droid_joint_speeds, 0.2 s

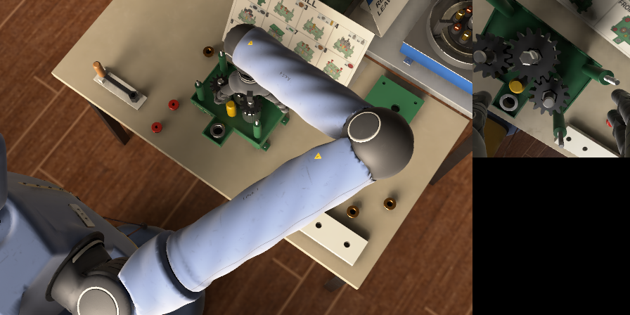R joints 116 28 -128 118 -58 9 -127, 661 -123 968, -1 1 -100, 53 -85 -1, 152, tips 0 -92 177, 15 91 178, -15 90 178. Torso joints 738. Base. Camera 196 -504 2509, 19 20 -96, 59 -81 -5

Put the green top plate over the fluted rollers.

[0.10, 0.28, 0.20, -0.03, -0.31, 0.18, -0.17, 0.00, 0.000, 0.000, 0.000, 0.000, 0.000, 0.000, 0.000, 0.000, 0.000, 0.001, 0.000, -0.001, 0.00]
